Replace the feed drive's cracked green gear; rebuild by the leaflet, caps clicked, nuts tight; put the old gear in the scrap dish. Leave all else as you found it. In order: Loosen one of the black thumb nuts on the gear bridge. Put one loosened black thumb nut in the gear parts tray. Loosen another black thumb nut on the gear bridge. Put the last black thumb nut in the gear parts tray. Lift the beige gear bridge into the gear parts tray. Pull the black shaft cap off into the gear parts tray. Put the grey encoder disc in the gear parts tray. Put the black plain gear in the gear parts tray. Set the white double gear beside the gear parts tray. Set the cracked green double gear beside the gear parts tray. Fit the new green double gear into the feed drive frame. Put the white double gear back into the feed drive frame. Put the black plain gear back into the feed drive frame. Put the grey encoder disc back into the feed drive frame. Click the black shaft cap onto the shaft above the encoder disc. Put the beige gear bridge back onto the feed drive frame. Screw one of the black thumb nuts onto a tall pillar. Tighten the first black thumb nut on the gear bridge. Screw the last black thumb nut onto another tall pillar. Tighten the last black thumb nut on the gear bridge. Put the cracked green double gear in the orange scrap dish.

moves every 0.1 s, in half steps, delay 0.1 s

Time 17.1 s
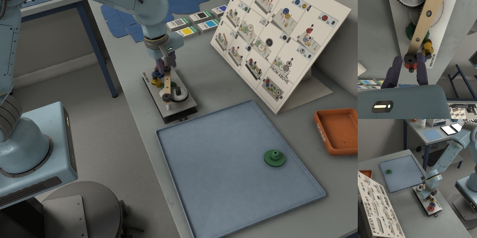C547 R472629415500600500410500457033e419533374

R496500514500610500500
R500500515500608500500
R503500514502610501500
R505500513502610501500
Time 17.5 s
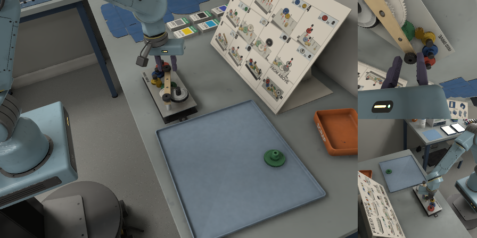C547 R472629418500600500407500537033e416532381

R508500512499612502500
R510500511499612502500
R514500508500614500500
R514500504500616500500
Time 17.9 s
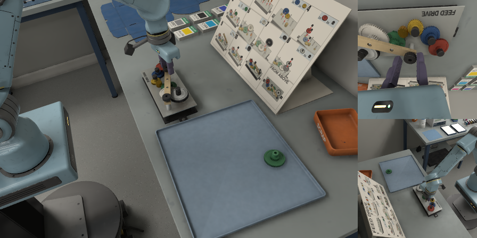C547 R475629420500600500467500594033e415533388

R514500502502616501500
R516500498502620501500
R515500496500620500500
R513500490500618500500
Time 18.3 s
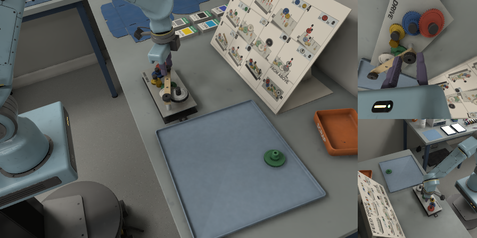C547 R478629420500600500552500585033e414534395

R511500490502618501500
R508500486502620501500
R505500485499618502500
R500500485500618500500
